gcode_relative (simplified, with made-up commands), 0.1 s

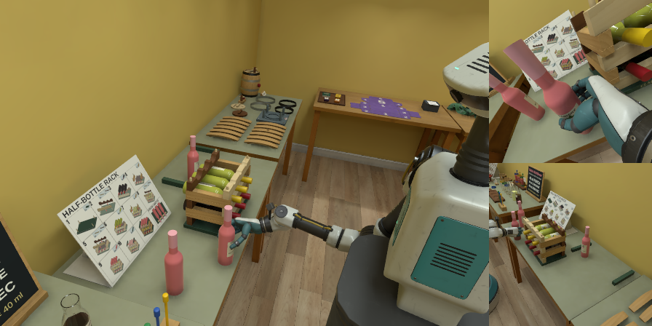R 553 -136 97, 29 86 -43, 95 -32 0, 51, tips 16 13 124, 21 79 125, 4 80 125, -12 78 122, -27 78 109. Base. Camera 141 632 902, 38 -79 -48, -88 -47 7

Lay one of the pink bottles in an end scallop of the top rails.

G91 G1 X-0.3 Y0.0 Z0.2 A0.0 B0.0 C0.0 S36.5
M100 (thumb) 0.1 1.3 -1.1
M100 (index) 0.0 -1.7 -0.3
M100 (middle) -0.1 -2.2 -0.4
M100 (little) 0.0 -3.1 0.0
